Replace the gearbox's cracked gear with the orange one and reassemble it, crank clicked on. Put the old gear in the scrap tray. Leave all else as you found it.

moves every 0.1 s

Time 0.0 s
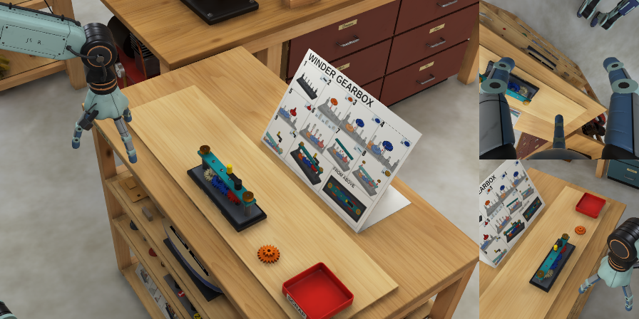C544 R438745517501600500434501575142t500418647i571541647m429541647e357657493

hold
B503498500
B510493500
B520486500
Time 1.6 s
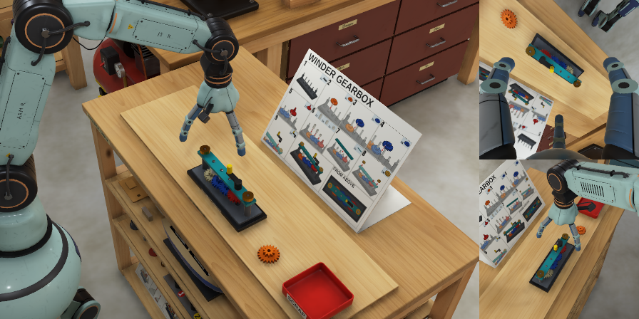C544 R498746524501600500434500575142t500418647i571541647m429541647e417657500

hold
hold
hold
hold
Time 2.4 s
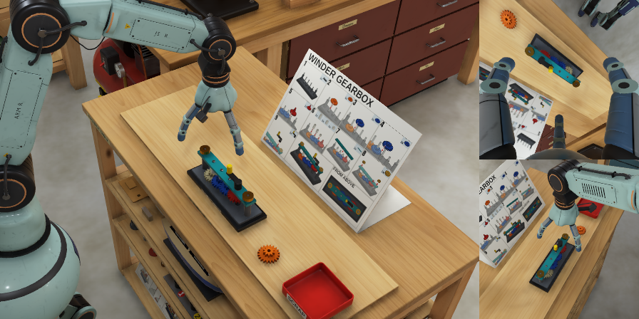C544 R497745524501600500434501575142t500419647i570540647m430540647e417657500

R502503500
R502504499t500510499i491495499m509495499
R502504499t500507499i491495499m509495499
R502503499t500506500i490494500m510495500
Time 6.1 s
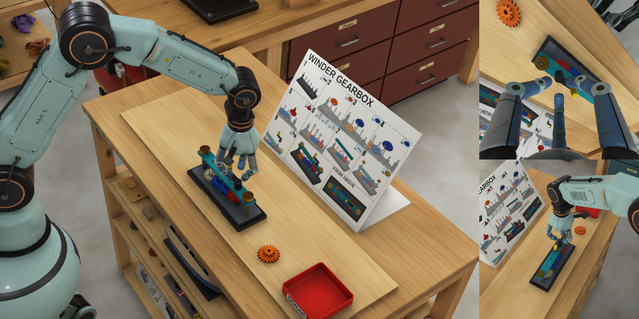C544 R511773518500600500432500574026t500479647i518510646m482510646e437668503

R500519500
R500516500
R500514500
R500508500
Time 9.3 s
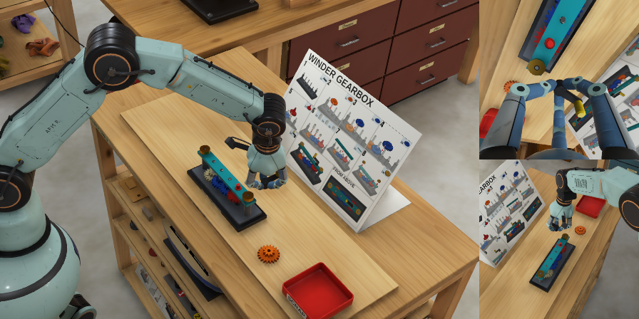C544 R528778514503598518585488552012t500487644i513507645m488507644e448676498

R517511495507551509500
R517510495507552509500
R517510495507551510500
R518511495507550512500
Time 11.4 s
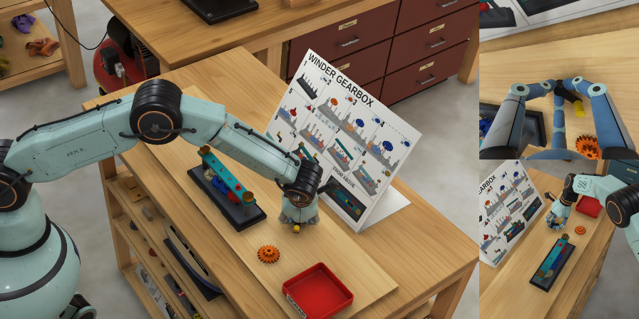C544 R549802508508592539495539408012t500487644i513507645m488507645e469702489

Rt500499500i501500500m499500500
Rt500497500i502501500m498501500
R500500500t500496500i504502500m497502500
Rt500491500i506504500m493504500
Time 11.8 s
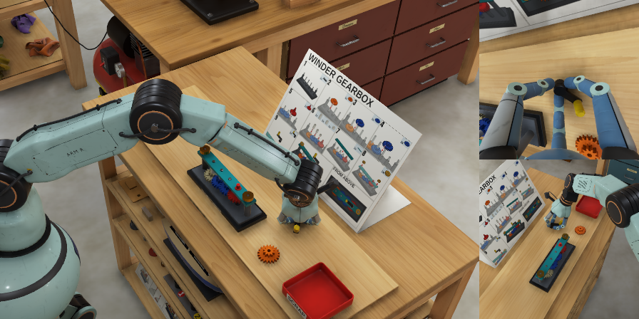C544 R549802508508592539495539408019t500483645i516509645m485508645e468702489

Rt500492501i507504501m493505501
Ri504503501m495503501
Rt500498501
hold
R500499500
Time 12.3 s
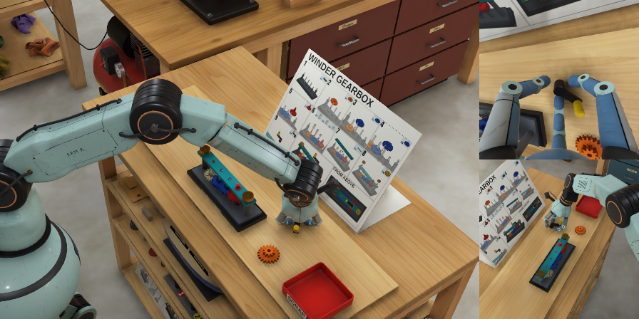C544 R549802508508592539495539408034t500475646i522513646m479512646e468702489

hold
R500498500
R500492500
R500485500
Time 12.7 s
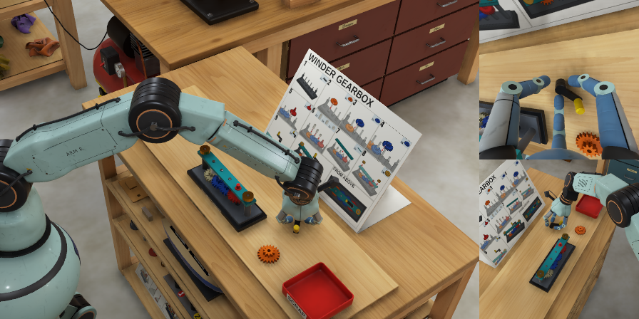C544 R549800508508592539495539408034t500475646i522513646m479512646e468701489

R500480500t500499500
R500477500
R499475500
R496475500499502501500i501500500
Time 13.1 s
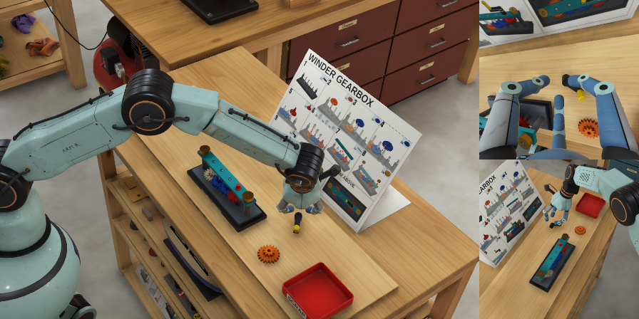C544 R549789508508592539495539408034t500474646i522513646m479512646e465696489

R486478500496514507500
R476481501492527512500
R468484502490534513500
R465486502489535513500
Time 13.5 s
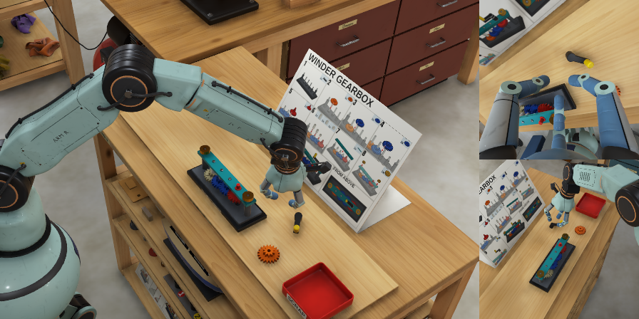C544 R537781508506597525452525416035t500474646i523513646m479512646e457684492

R464487502489536511500
R464488502488537510500
R464489502488537508500
R468493502489533506500
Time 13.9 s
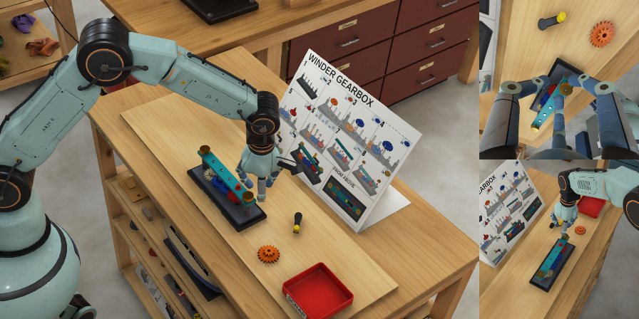C544 R524777509503600509416507447035t500474646i523513646m479512646e445673498

R478502501491524504500
R488511500494515502500
R495516501
R499515500499502501500
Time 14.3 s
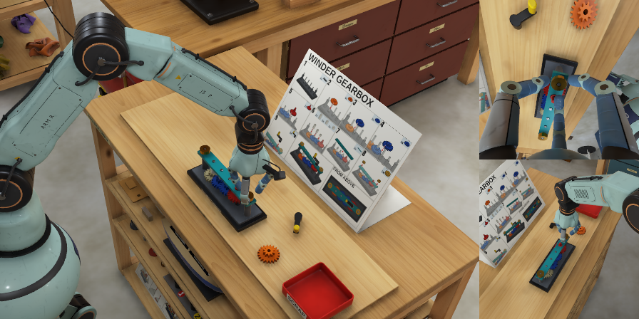C544 R517780509501600500405501469035t500474646i523513646m479512646e443672500

R500509500
hold
hold
hold
R501499500500498500500t500505500i496498500m503498500
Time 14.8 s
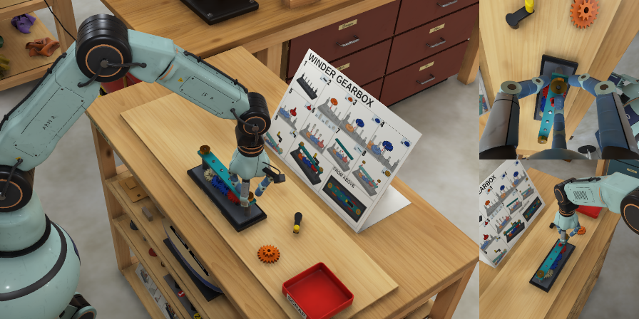C544 R517783509500600500405500470035t500474646i523513646m479512646e444673500

R501499500500497500500
R501500500500497500500t500505500i496498500m503498500
R500500500500493500500t500504500i496498500m503498500
R500500500501473500500t500502499i497499499m502499499
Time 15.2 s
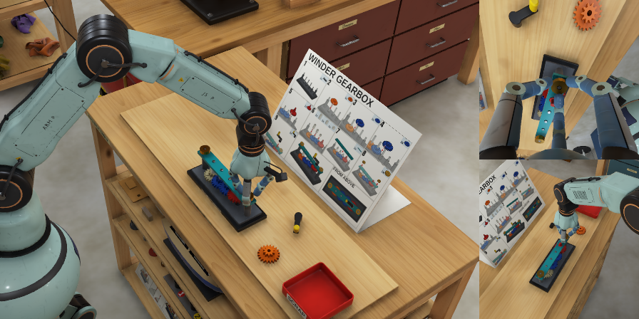C544 R517782509500600500407500463025t500480646i518510647m481510646e444673500

R500500500501452500500t500505498i493496497m507496497
R500500499500443500500t500509496i488493494m512494494
R500500499500441499500t500512495i486492493m515493493
R500500499501442500500t500508496i491494495m512497495
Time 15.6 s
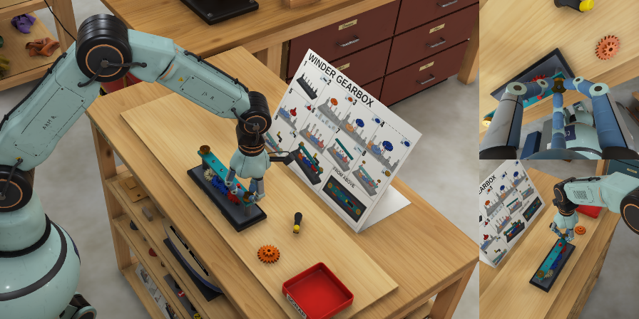C544 R517782509500600500462500408016t500484645i513508644m484507644e444673500

R500502499501442500500t500502499i498498498m505500498
R501502500500441500500i496498498m506499498
R500502500500442500500t500501500i495498498m507499498
R500502500501442500500t500502499i494497497m508498497
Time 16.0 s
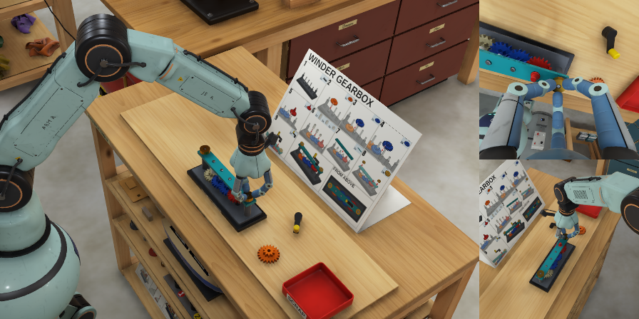C544 R517782509500600500547500412014t500486644i513507644m485506644e444673500

R500503500501441500500
R500503500500441500500t500504499i492496496m510497496
R499503500500442500500t500505498i491496495m511497495
R499503499500441500500t500506497i490495494m512496494
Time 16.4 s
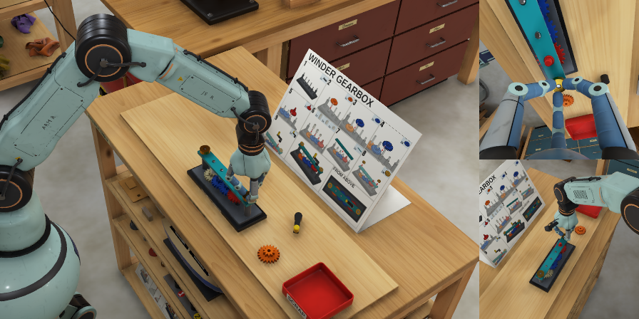C544 R517782509500600500596500471014t500486644i513507644m485506644e444673500

R499503499501441500500
R500503499501441500500
R500503499500441500500
R499503499500442500500
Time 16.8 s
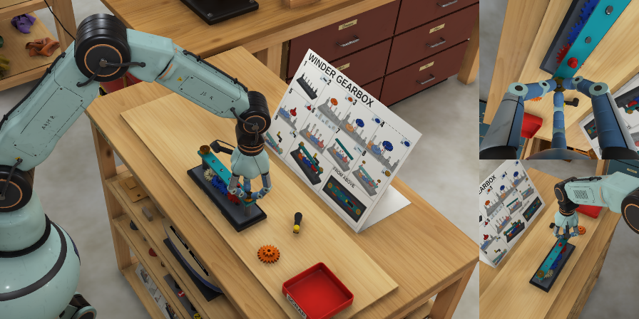C544 R517782509500600500583500556014t500486643i514507644m486507644e444672500

R499502499500442500500
R500502499500441500500
R500502499500440500500
R500502499500442500500
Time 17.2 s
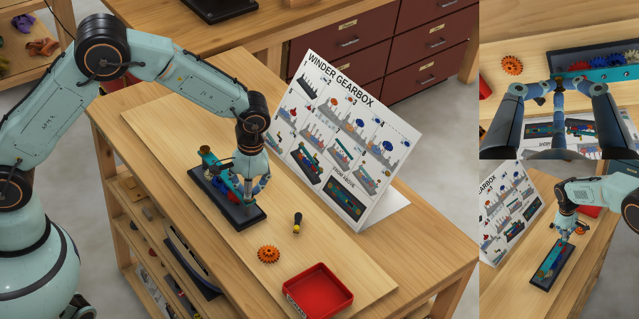C544 R517782509500600500508500600014t500487643i514507644m486507644e444672500

R500502499500442500500
R500502499500441500500
R500502499500441500500
R501502499500441500500
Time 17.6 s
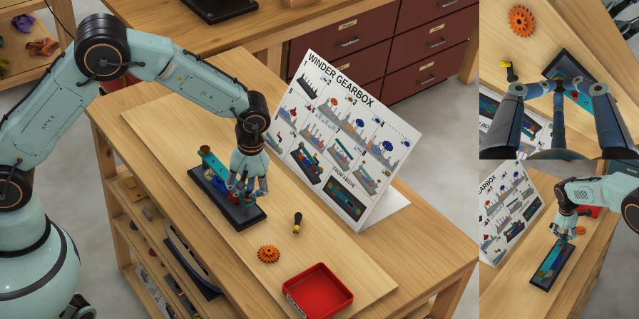C544 R517782509500600500421500561014t500487643i514507644m485507644e444672500

R501502499500445500500
R501502499500466500500
R501502499500488500500
hold
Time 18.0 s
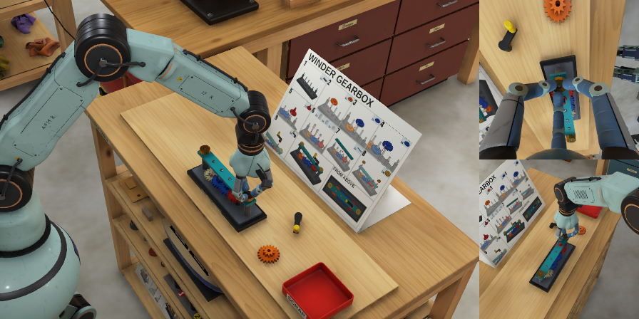C544 R517782509500600500401500511014t500487643i514507644m485507644e444672500

hold
R501502499500498500500t500505498
R501502499500499500500t500501500i493497497m507497497
R500502499500521500500t500494502i502501501m499502500
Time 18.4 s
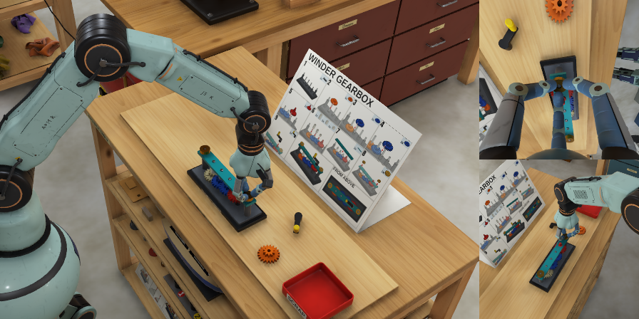C544 R517782509500600500400500509014t500487643i514507644m485507644e444672500

R500503499500547500500t500489503i507505502m494505502
R500503499500559500500t500488503i509506502m492505502
R500503500499560501500t500487504i509506503
R500500500499560501500t500495501i504502501m497502501
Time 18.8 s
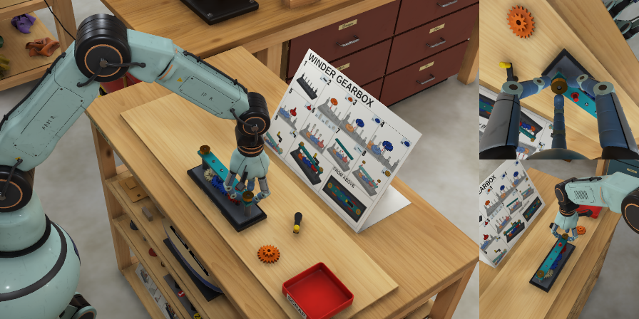C544 R517782509500600500428500570031t500476646i520512646m480512646e444673500

R500500500500559500500t500499500i501500500
R500500500500559500500t500502500i499500500
R500500500500559500500i499500500
R500500500499559500500t500501500
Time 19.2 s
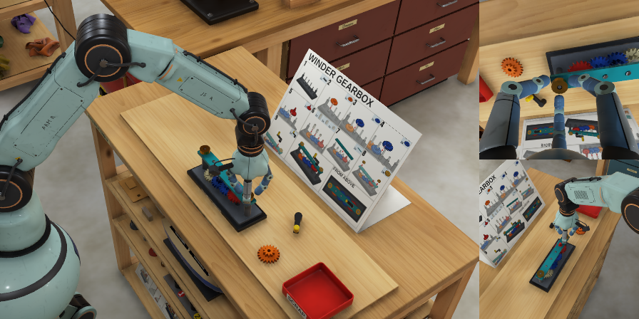C544 R517782509500600500521500598035t500475647i522513647m478513647e444672500

R500500500499559501500
R500500501500559501500
R501500500500559500500
R501500500500559500500
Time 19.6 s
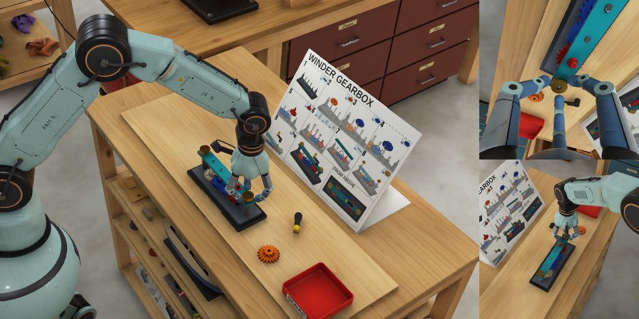C544 R517782509500600500590500544034t500475647i522513647m478513647e444673500

R500500500500559500500
R500500500499559500500
R500500500499559500500
R500500500500559500500
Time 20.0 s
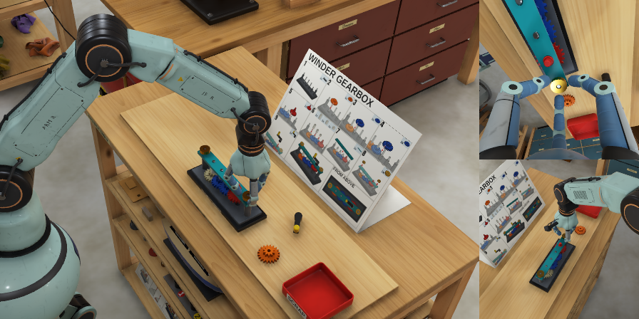C544 R517782509500600500590500457034t500475647i522513647m478513647e444673500

R500500500500559500500
R501500500500559500500
R501500500500558500500t500505500i496497500m504497500
R500500499500559500500
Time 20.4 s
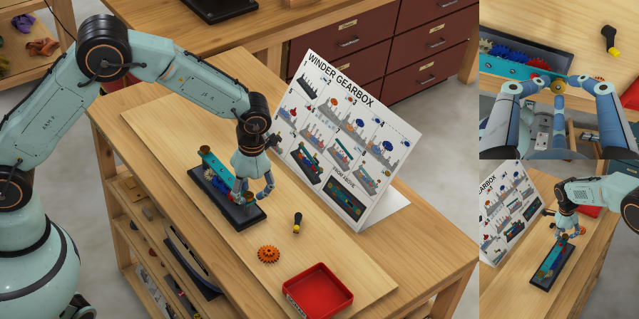C544 R517782509500600500524500403032t500476647i521512647m479512647e444673500

R500500500499556500500t500505500i496497500m504497500
R500500500499537500500t500502499i497499499m503498499
R500500500500512500500t500506497i493496496m508495496
R500500500501481500500t500511495i487493493m514491492
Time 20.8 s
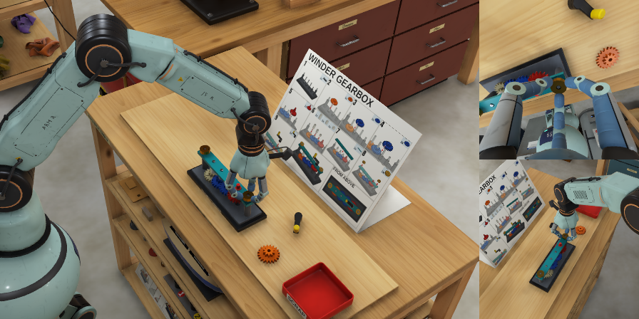C544 R517782509500600500470500405024t500480646i516509645m482511646e444673500

R500500500500454500500t500513494i486492492m516490491
R500500500500443500500t500509496i491494496m513493494
R500502500501441500500t500503499i496496498m506497498
R500502500501440500500t500502499i495496497m507497497
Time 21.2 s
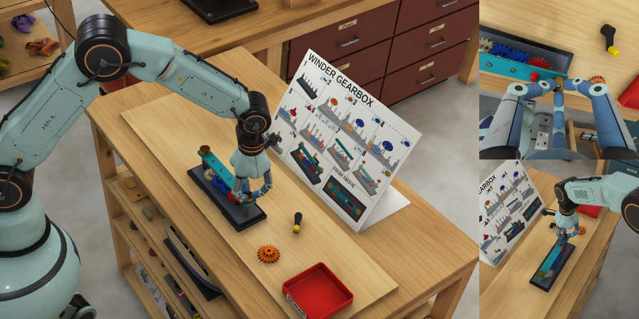C544 R517782509500600500534500406014t500486644i512508644m486507644e444672500

R500502501500440500500t500504499i494496497
R499502501500440500500t500505498i492495496m508496496
R499503500500440500500i491494495m510495495
R499503500500440500500t500506497m511494494
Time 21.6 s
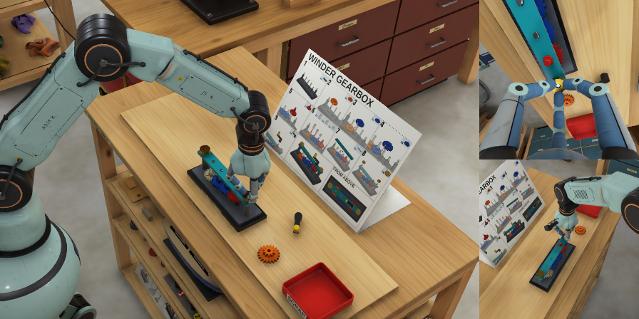C544 R517781509501600500598499479014t500486644i513508644m486508644e444672500

R499503500500440500500
R499503499500440500500
R499503499500440500500
R499503499500441501500
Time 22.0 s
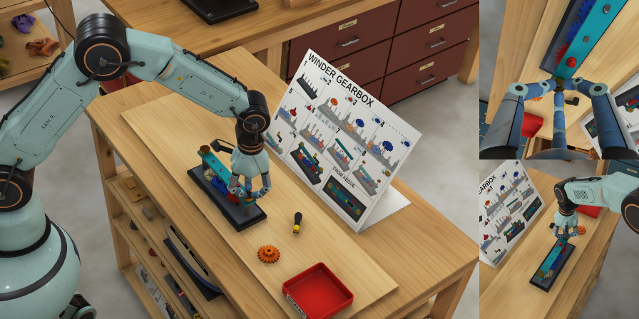C544 R517781510501600500584499555014t500486644i513508644m487508644e444672500

R499503499500441501500
R499503498500440500500
R499503498500440500500
R500503498500441500500
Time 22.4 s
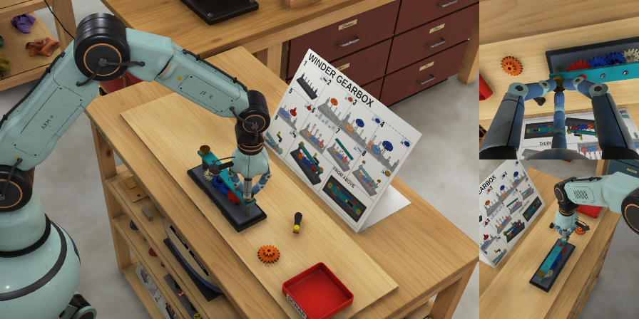C544 R517781510500600500498500600014t500486644i513508644m487508644e444672500

R500503498500441500500
R501502499500440500500
R501502499500440500500
R501502499500441500500
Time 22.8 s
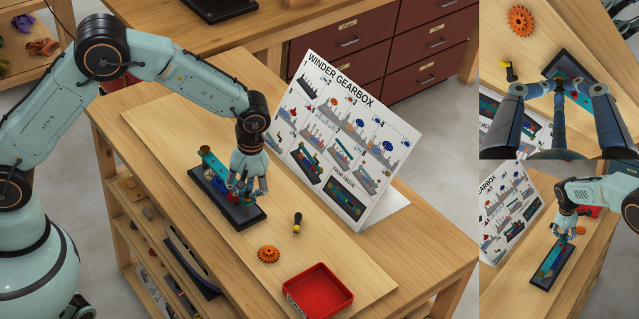C544 R517781509500600500421500561014t500486644i513508644m487508644e444672500

R501502499500445500500
R501503499500465500500
R501503499500487499500
hold
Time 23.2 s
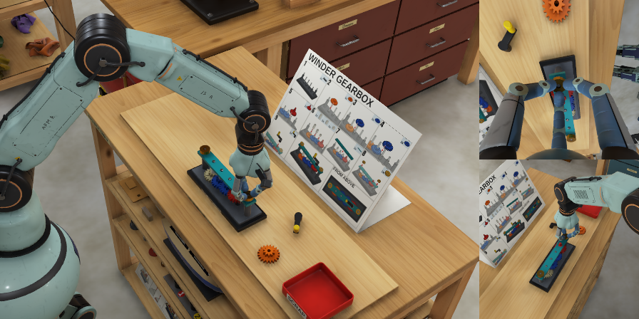C544 R517781509500600500401500512014t500486644i513509644m486508644e444672500

R502503499500500500500
hold
hold
R501503500500497500500m510494494
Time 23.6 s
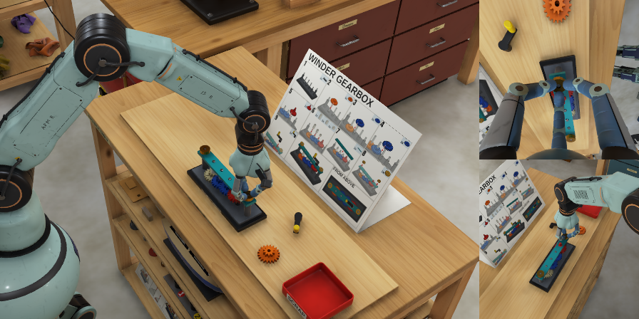C544 R517781509500600500401500512014t500486644i513509644m486508644e444672500

R501503500500499500500t500501499i495496497m506496497
R501503500500521500500t500494501i503500500m498501500
R501503500500545500500t500489503i508504502m493504502
R501502499499557500500t500488504i509505503m491504503
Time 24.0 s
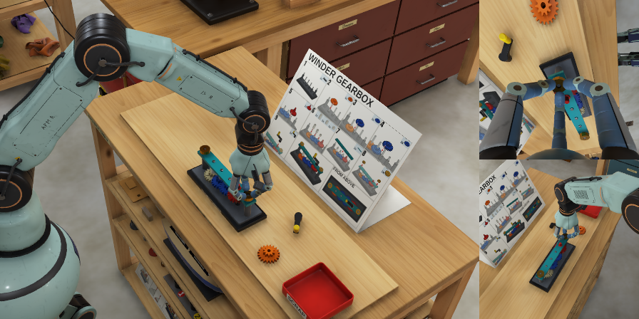C544 R517781509500600500405500532016t500485643i514508644m486509644e444672500

R500502499499560501500t500490503i508505503m490504503
R500501500500559500500t500497501i503502501m495502501
R500500500500559500500m499500500
R500500500500559500500t500501500
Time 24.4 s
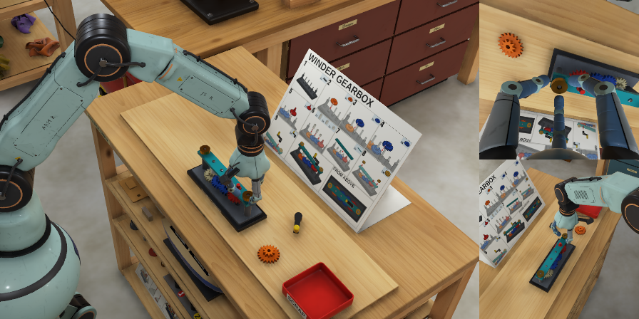C544 R517782509500600500466500594036t500474647i522513647m477513647e444672500

R500501500499559501500
R500500500499559501500
R500500501500559500500m501500500
R500500500500558500500
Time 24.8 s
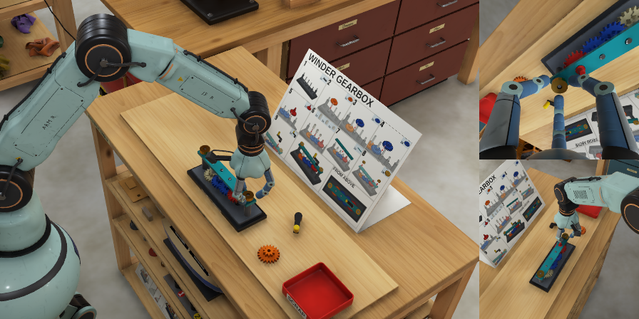C544 R517782509500600500562500579035t500474647i522513647m478513647e444672500

R500500500500559500500
R501500500499559500500
R501500500499558500500
R500500500500559500500
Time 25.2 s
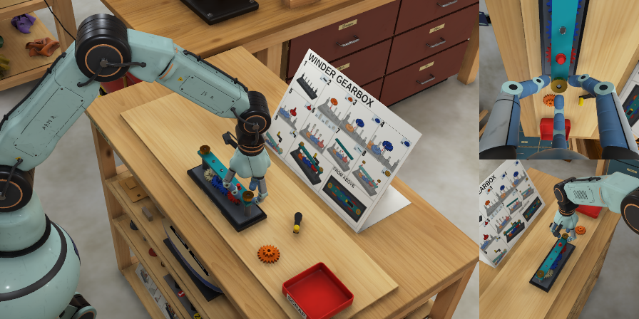C544 R517782509500600500600500502035t500474647i522513647m478513647e444673500

R500500500500560500500
R500500500500559500500
R501500500500559500500
R501500500500559500500
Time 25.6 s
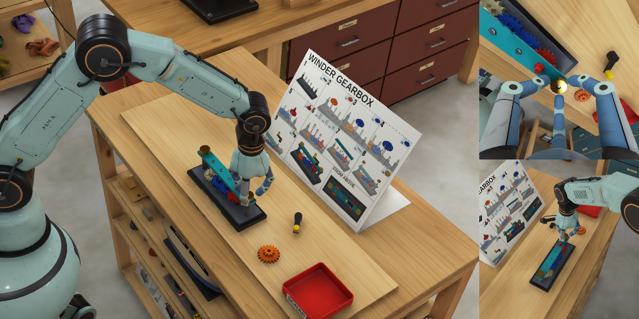C544 R517782509500600500563500423035t500474647i522513647m478513647e444673500

R500500500500559500500t500506500i495497500m505497500
R500500500500559500500
R500500499499555501500t500506500i495497500m505497500
R500500500499537501500t500505498i496497498m505497498
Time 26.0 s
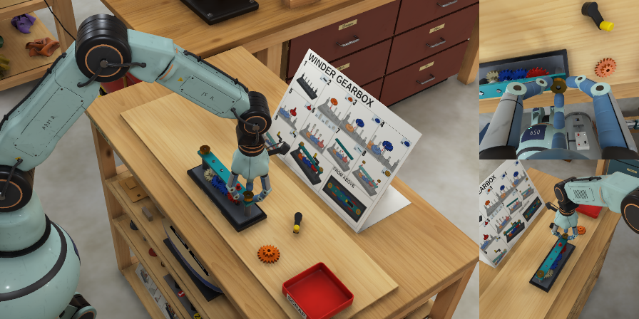C544 R517782509500600500481500402025t500480647i517510647m482511647e444673500

R500500500500513500500t500509496i491494495m510494495
R500500500500481499500t500510495i490494494m511492493
R500500500500454499500t500506497i494496497m507493496
R500500500501443500500i496497498
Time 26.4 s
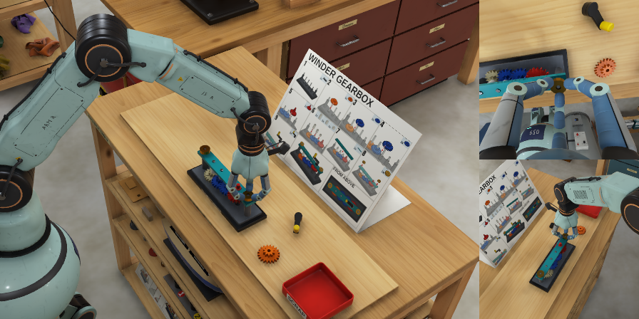C544 R517782509500600500491500400021t500481646i514509645m484510646e444673500

R500500500501441500500t500508496i494495497m509493495
R500500500500441500500t500512495i490493495m513491493
R499500500500441500500t500513494i489492494m514491492
R499500500500441500500
